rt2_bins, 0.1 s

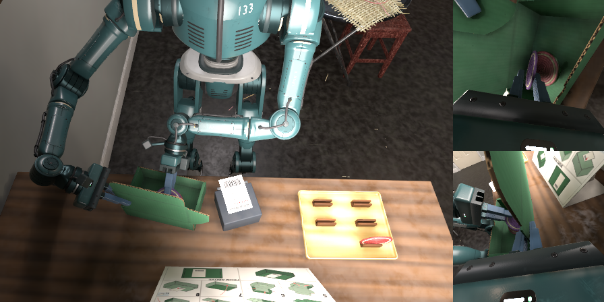R 520 -226 147, 8 81 -59, 99 -10 -1, 7. L 457 -128 78, 73 -12 -67, -66 11 -74, 20. Base. Camera 814 25 939, -51 2 -86, -5 100 5

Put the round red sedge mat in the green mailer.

0 128 128 128 128 128 128 255 127 129 127 128 140 128 209 128 128 128
